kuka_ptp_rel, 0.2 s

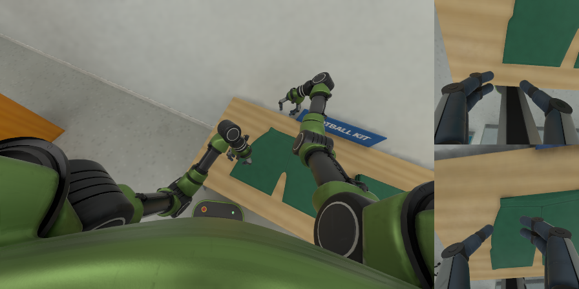R joints 18 46 52 40 -93 98, 721 -351 244, 0 0 -100, -37 -93 0, 44, tips 0 -31 145, 12 30 147, -12 30 147. L joints -36 5 116 40 -105 120, 368 -72 242, 0 0 -100, -38 -92 0, 43, tips 0 31 145, 12 -30 146, -12 -30 146. Torso joints 731. Base. Camera 97 5 936, 45 5 -89, 11 -99 0

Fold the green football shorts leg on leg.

R: GRIP(43.9)
L: GRIP(43.8)
SET_torso({t1 -17.8})
